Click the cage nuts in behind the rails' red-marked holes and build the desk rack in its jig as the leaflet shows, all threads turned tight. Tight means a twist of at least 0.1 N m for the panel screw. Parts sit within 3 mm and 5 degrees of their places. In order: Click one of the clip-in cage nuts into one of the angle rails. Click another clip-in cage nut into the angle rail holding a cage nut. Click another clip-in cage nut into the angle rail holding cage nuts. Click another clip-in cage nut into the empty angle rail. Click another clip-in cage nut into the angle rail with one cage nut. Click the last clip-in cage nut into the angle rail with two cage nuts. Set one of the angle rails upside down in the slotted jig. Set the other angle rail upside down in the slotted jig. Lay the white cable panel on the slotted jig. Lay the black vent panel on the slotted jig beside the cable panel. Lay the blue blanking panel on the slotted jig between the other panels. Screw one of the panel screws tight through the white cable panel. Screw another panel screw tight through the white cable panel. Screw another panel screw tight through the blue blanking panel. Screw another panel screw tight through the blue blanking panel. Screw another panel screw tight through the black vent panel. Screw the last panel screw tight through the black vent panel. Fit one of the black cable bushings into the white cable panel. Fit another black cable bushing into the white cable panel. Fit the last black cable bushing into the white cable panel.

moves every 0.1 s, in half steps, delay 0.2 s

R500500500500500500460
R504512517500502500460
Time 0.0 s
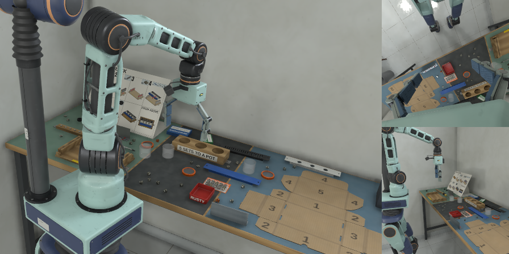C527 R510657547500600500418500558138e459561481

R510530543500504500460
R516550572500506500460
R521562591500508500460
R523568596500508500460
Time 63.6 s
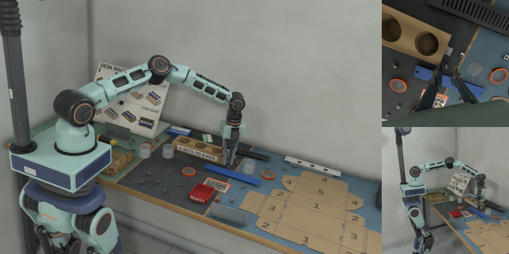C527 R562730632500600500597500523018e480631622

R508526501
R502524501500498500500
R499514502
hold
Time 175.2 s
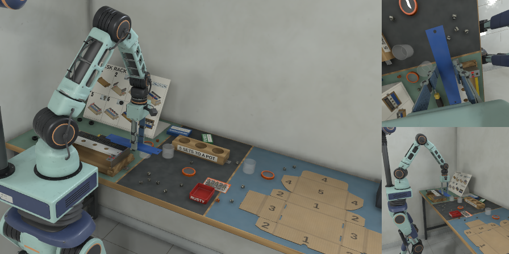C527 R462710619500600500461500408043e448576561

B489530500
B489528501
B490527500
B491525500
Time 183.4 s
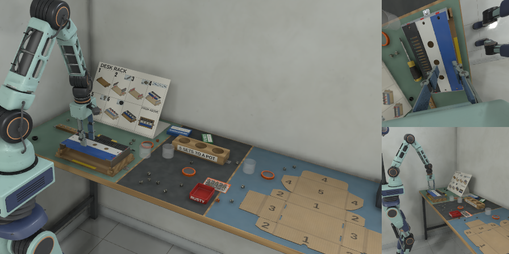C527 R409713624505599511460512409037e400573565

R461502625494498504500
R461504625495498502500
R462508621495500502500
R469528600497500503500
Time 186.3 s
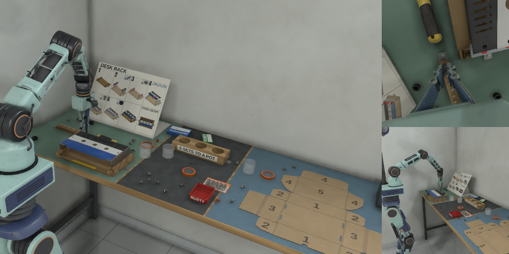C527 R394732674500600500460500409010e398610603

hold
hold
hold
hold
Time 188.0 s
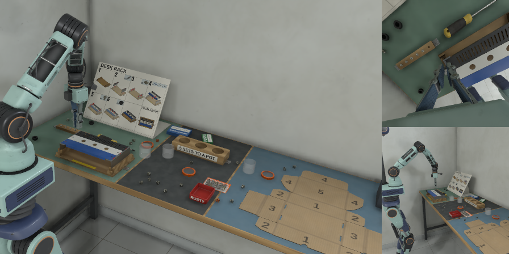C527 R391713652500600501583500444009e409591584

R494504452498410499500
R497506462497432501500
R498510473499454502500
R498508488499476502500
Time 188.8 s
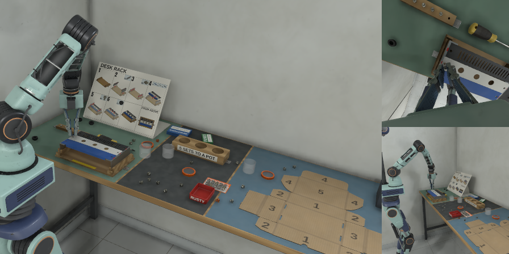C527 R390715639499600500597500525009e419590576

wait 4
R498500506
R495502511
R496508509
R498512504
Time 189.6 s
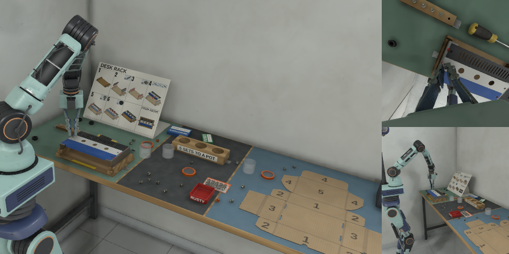C527 R390715639499600500597501525009e419590577

hold
hold
hold
R501500498
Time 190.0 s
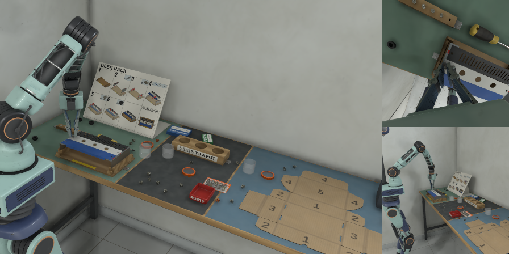C527 R389717640500600500597500525009e418591578

R503500499
R503504499
R500508500
hold
hold
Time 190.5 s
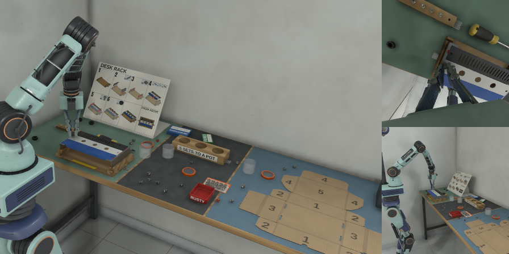C527 R390717640499600500597501525010e419591578

R498504499500514500500
R498504499500536500500
R498504499500566500500
R498504499498592499500
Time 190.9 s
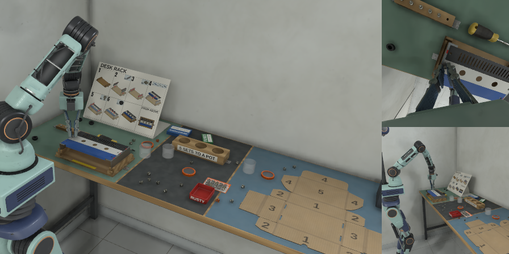C527 R390717640499600500599500517009e418591578

R498504499498606499500
R498504499498610499500
R498504499500608500500
R498504499500610500500
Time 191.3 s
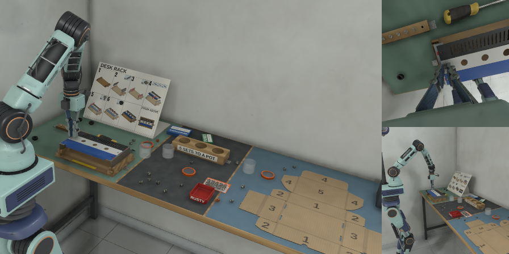C527 R390717640499600500588500452009e412588579

R498504499498610499500
R498502499498608499500
R498502499498608499500
R498502499500608500500
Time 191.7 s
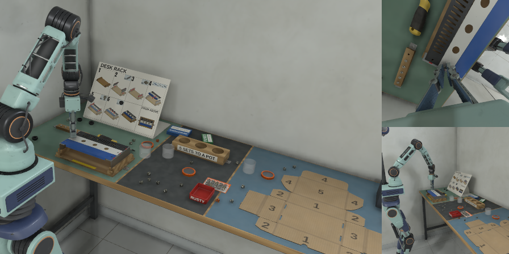C527 R390717640499600500526500403009e404585580

R500502500500608500500
R500502500498608499500
R500502500498608499500
R500502500498608499500
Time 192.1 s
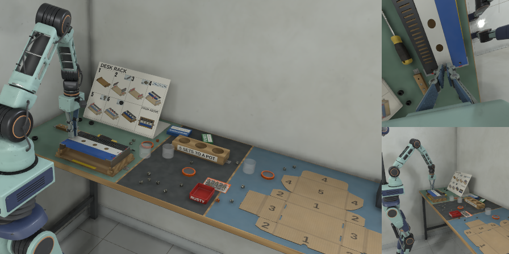C527 R390717640499600500448499415009e396582581

R500502500500608500500
R500502500500606500500
R500502500499606497500
R502502501498606499500
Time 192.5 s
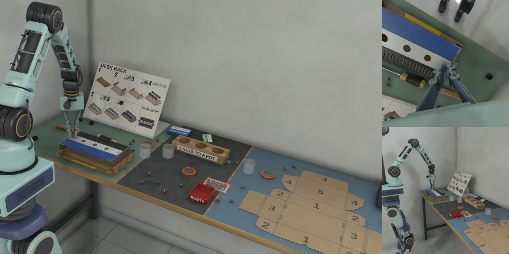C527 R390718640498600500402498479009e388581582

R501502503498608499500
R502500501500608500500
R502500501501608498500
R502500501501608498500
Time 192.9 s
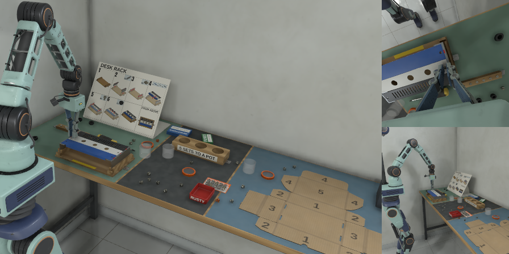C527 R390718640498600500417499555009e381581584

R502500501498608499500
R502500501498606499500
R502500501498608499500
R500500500501608498500
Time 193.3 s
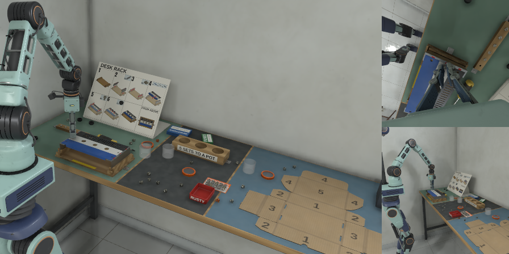C527 R390718640499600500482499598009e373582585

R500500500501608498500
R500500500499606497500
R502498501498606499500
R501498498500608500500
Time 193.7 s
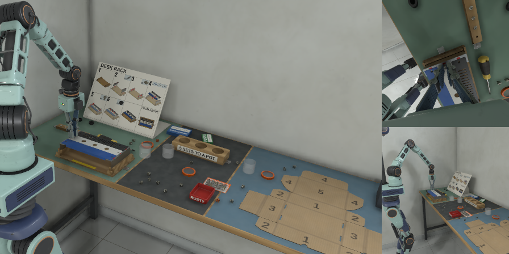C527 R390718640499600501558500581009e365583586

R501498498501608498500
R501498498501600498500
R500498500501564498500
hold
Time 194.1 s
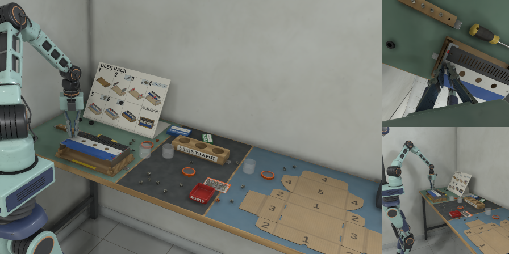C527 R390718640499600500600501507009e355587587

R503498499498504499500
hold
R501498498500500500500
R501498498500496500510
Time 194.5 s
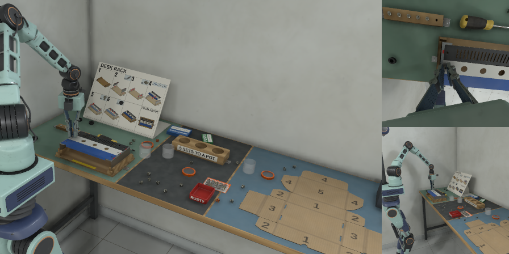C527 R390718640500600500600500496009e353588587

R501498498500484500507
R501498498500466500500
R500500500500436500500
R499500502500408500500
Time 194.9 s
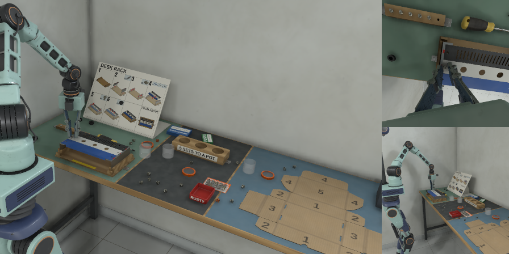C527 R390718640499600500600501504017e354587587

R500500500500396500500
R500500500500396500500
R500500500500394500500
R500500500500394500500
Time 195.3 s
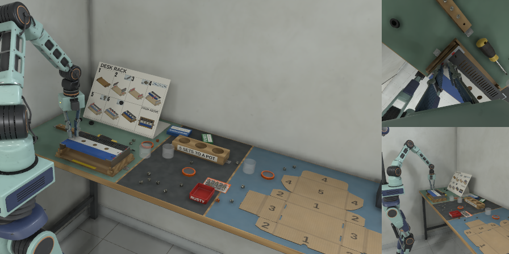C527 R390718640500600500576500565017e360585586

R500500500502394501500
R500500500500394500500
R500500500500396500500
R500500500499396502500
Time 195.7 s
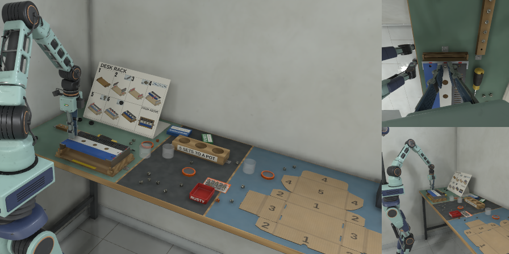C527 R390718640500600501506499600017e368582585

R500500500499394502500
R500500500500396500500
R500500500500396500500
R500500500500394500500
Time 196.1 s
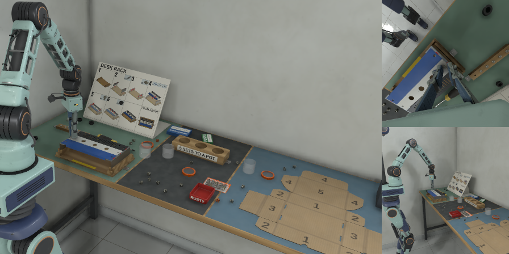C527 R390718640499600500434499575017e376581584

R500500500502394501500
R500500500500396500500
R500500500500396500500
R500500500499394502500
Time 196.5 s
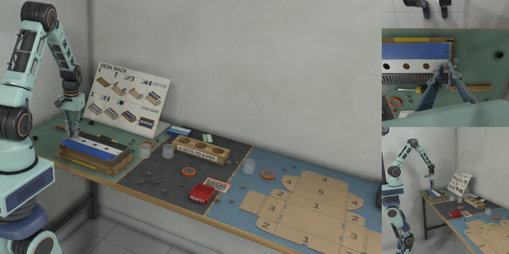C527 R390718640499600501400499506017e384581583

R501502498499394502500
R500502500500394500500
R498500499500396500500
R498500499500396500500
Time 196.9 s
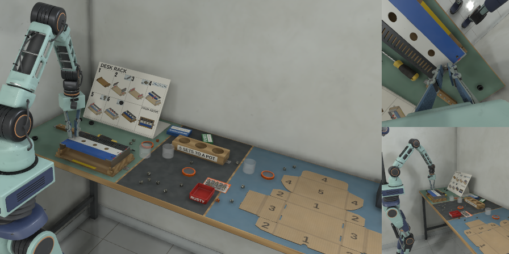C527 R390718640499600500425499433017e392582582

R502500501502396501500
R500500500502394501500
R500500500500394500500
R500500500500396500500
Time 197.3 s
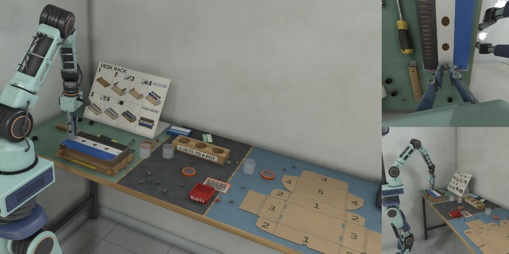C527 R390718640499600500494500400017e399583581

R500500500500396500500
R501502498500394500500
R500502500500394500500
R500500500500396500500
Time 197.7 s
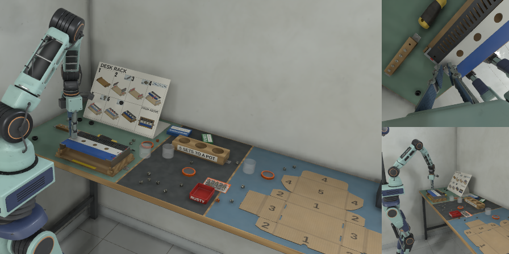C527 R390718640500600500574500432017e409586580

R499500502502394501500
R500500500500400500500
R500500500500424500500
R500500500500450500500
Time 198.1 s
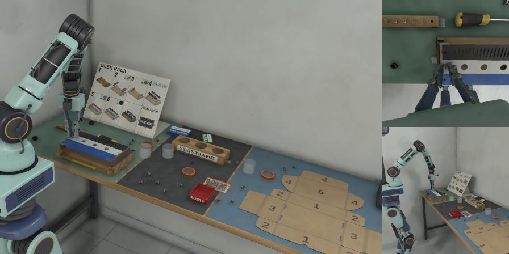C527 R390718640500600500600500503017e417590579

R500500500499476502500
hold
R498500499500500500500
R498500499
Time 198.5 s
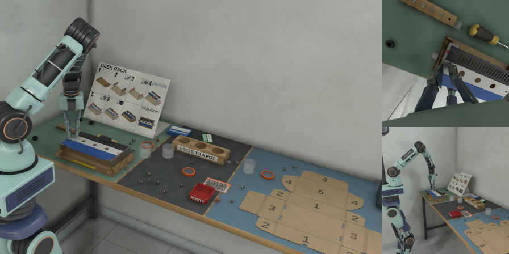C527 R390718640500600500597500526017e420592578

hold
R499502502
R499502502500502500483
R498502499500516500500
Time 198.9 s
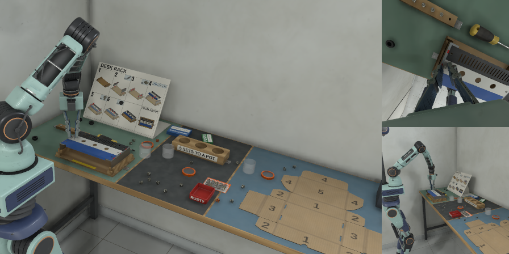C527 R390718640500600500597500526017e419592578

R498500499500534500500
R500500500500566500500
R500500500500594500500
R500500500500604500500
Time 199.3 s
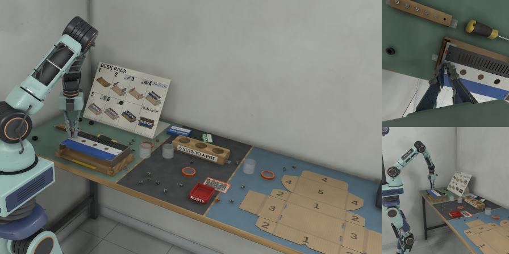C527 R390718640500600500600500499009e417590579

R498500499500608500500
R498500499498608499500
R498500499498606499500
R498500499500608500500
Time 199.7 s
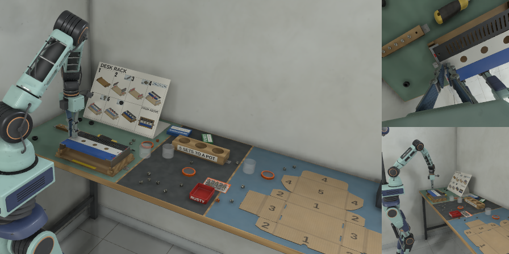C527 R390718640500600500576500435009e411587580

R498500499500608500500
R498500499500606500500
R498500499500606500500
R500500500500606500500
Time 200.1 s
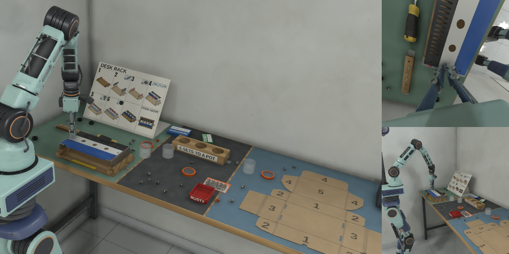C527 R390718640499600500496500400009e400584581

R500500500498606499500
R499500502498608499500
R499500502500606500500
R499500502500608500500
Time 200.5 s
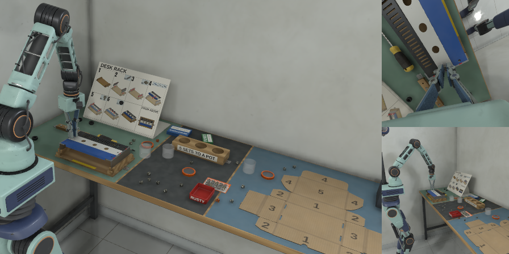C527 R390718640499600500433499426009e395582582

R499500502500608500500
R499498502500608500500
R500498500500608500500
R500498500500608500500
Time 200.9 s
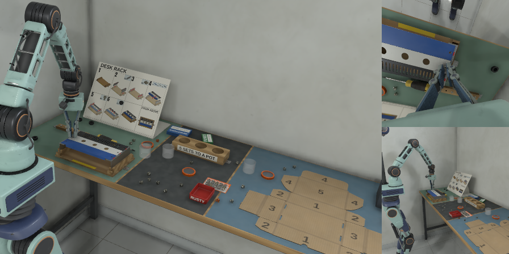C527 R389718640499600500400499498009e387581583

R502498501498606499500
R502498501498606499500
R500498500500606500500
R500498500500606500500
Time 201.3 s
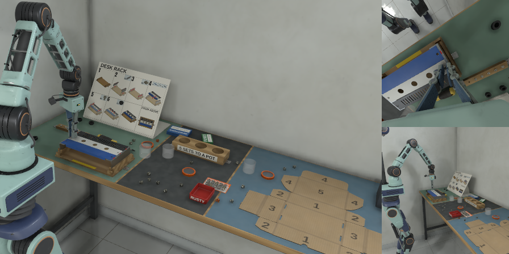C527 R389718640499600500437499577009e377581584

R500498500498608499500
R500498500498608499500
R501498498500606500500
R501498498500608500500
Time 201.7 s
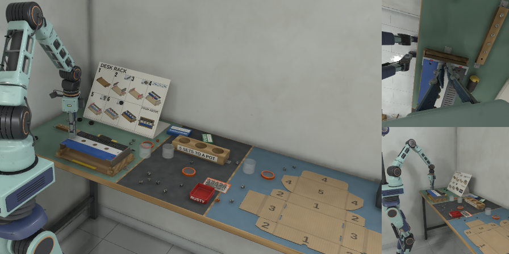C527 R389718640499600500502500600009e371582585

R501498498498608499500
R500498500499606497500
R500498500501608498500
R500498500500608500500
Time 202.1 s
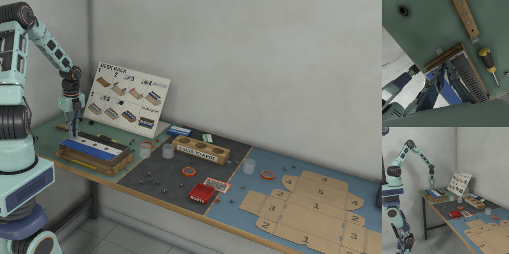C527 R389718640499600500573500568009e363584586

R500498500500598500500
R500498500500562500500
R499498497500524500500
R500498500
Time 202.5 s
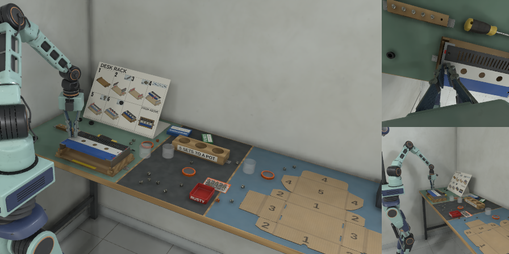C527 R389718640500600500600500501009e355587588

hold
R500498500500498500510
R500496500500484500508
R500496500500466500500
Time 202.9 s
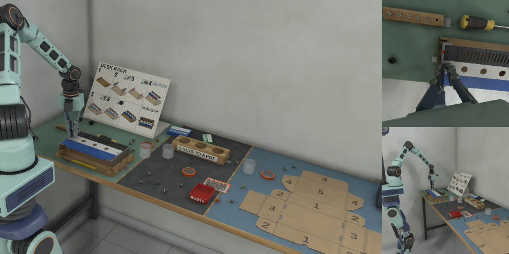C527 R389718640500600500600500497009e354588588

R501500498500436500500
R501502498500408500500
R500500500500396500500
R500500500500394500500
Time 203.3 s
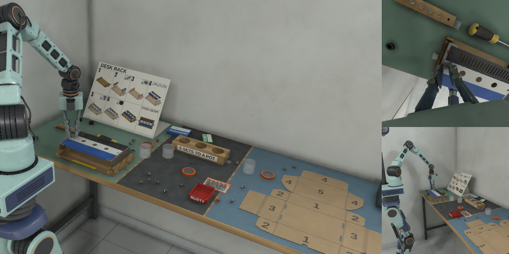C527 R389718640500600500591500541017e358586587

R500500500500394500500
R500500500500396500500
R500500500499394502500
R500500500499394502500
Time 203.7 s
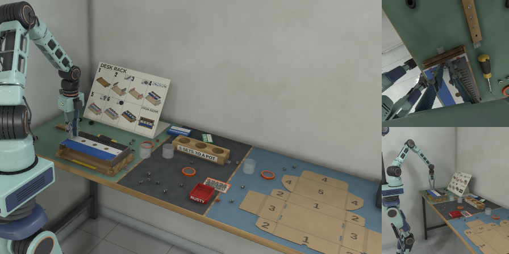C527 R389718640500600501545499590017e365583586

R500500500500394500500
R500500500500394500500
R500500500500396500500
R500500500502394501500
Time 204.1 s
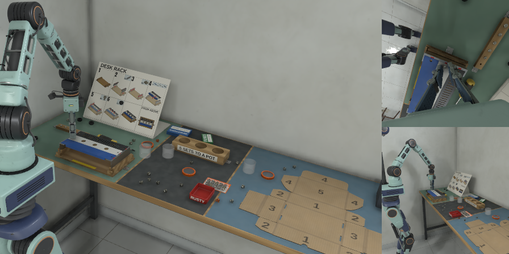C527 R389718640500600500467500595017e373582585

R501500498499394502500e530498495
R500500500500394500500
R499500502500394500500
R500500500500396500500
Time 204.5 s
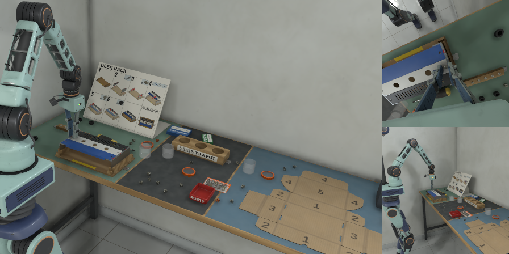C527 R390718640499600500410499543017e380581584

R500500500500396500500
R500500500500394500500
R501500498499394502500
R501500498499396502500
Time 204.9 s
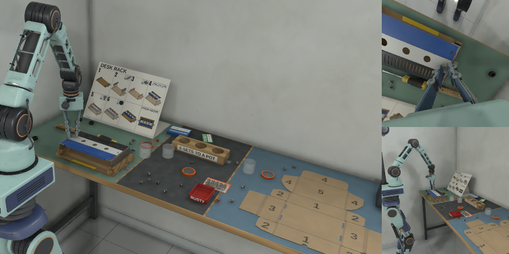C527 R389718640500600500406500466017e387581583

R500502500500394500500
R500500500502394501500
R500500500502394501500
R501500498500396500500
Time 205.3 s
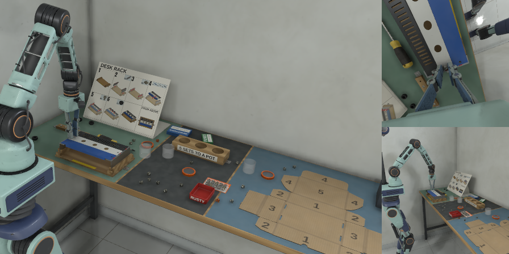C527 R390718640499600500458499409017e395583582

R498502499500394500500
R499500502500394500500
R502500501500396500500
R500500500500394500500
